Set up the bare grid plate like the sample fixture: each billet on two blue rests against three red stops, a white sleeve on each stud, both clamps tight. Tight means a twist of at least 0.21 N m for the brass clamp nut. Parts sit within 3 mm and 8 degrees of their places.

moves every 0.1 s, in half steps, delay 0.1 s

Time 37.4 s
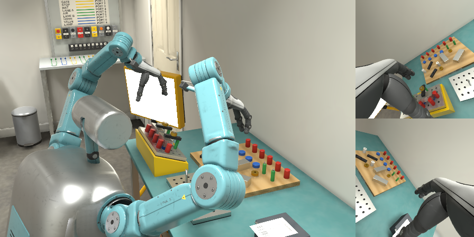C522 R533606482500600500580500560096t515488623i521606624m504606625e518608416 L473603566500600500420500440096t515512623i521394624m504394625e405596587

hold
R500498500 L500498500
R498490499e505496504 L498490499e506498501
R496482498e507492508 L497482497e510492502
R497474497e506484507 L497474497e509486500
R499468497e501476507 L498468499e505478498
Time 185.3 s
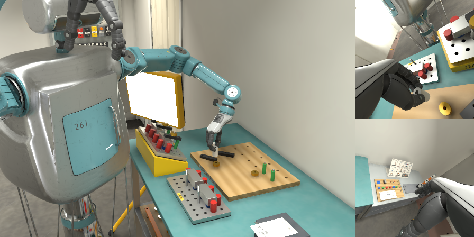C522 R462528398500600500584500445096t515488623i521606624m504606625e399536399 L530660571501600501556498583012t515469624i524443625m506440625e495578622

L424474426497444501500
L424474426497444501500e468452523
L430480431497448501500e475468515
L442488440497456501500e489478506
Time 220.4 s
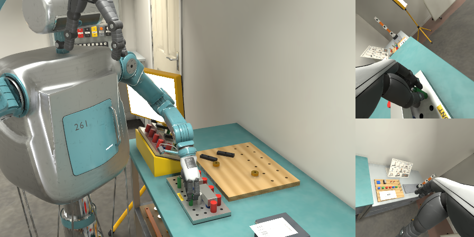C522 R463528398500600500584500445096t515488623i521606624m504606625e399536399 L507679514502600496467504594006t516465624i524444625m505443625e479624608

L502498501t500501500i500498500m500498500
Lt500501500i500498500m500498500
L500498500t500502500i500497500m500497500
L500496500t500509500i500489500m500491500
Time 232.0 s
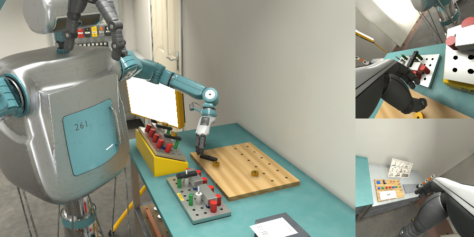C522 R463528398500600500584500445096t515488623i521606624m504606625e399536399 L523669586500600499534501594034t515478624i524429626m506429625e473597630

L534538570503536499500
L524544548503528499500
L512546527503518499500
L504530511
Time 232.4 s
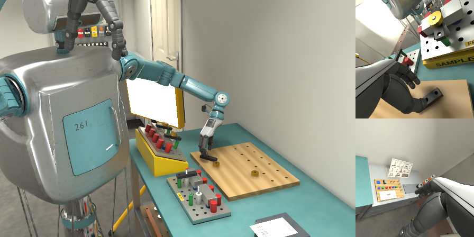C522 R463528398500600500584500445096t515488623i521606624m504606625e399536399 L528678597500600499553501585034t515478624i524429626m506429625e482600625

L501510503502502501500
hold
hold
L506504501501504498500
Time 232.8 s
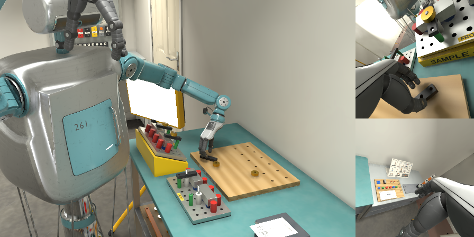C522 R463528398500600500584500445096t515488623i521606624m504606625e399536399 L528679598500600500554500584034t515478624i524429626m506429625e483601624

L511506501501506498500
L507506499500504500500
hold
hold
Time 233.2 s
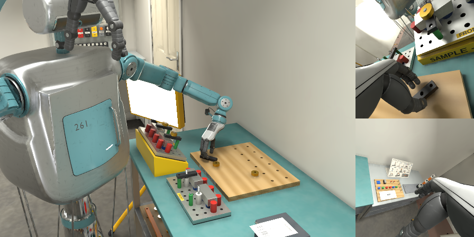C522 R463528398500600500584500445096t515488623i521606624m504606625e399536399 L530681598500600500556500583034t515478624i524429626m506429625e484602623

hold
L501510503t500496500i500506500m500505500
L501518503
L500518500t500496500i500506500m500505500
L500512500t500496500i500507499m500505500
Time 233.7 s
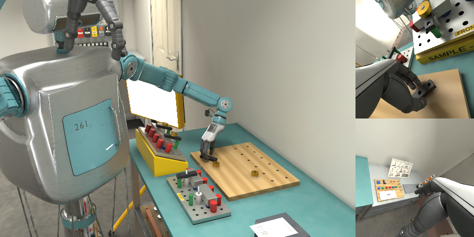C522 R463528398500600500584500445096t515488623i521606624m504606625e399536399 L530683598500600500556500583026t515475624i524434626m506433625e485605621

L500506500i500506500m500505500
Lt500496500i500504500m500505500
Lt500496500i500499500m500505500
Lt500501500m500505500
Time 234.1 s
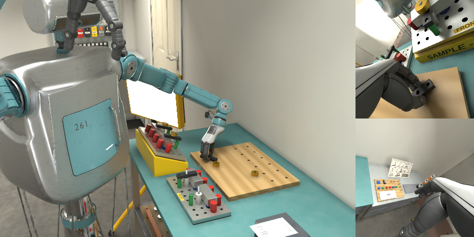C522 R463528397500600500584500445096t515488623i521606624m504606625e399536399 L530684598500600500556500583018t515472624i524439626m506438626e485605621

Lt500492498i499507498m500504498
Lt501482494i498512496m500508495
Lt502473490i498515495m500511494
Li498512496
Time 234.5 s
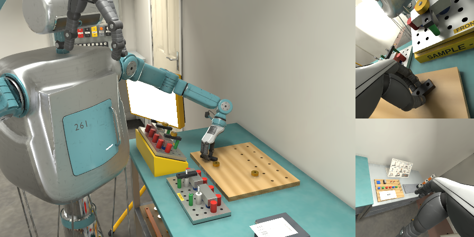C522 R463528398500600500584500445096t515488623i521606624m504606625e399536399 L530684598500600500556500583015t515470624i524441625m506440625e485605621

L501492498i498513496m499511495
L499484497
L497466488t503476491
L495450472e499456522
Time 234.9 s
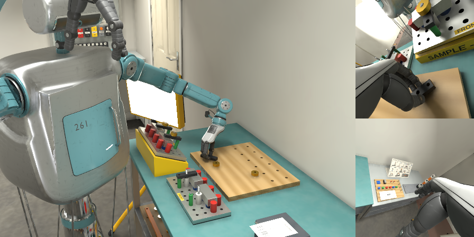C522 R463528398500600500584500445096t515488623i521606624m504606625e399536399 L530682598500600500556500583014t515470624i524441626m507440625e484602623

L489446442
L483452413
L478462398
L479472396500496500500
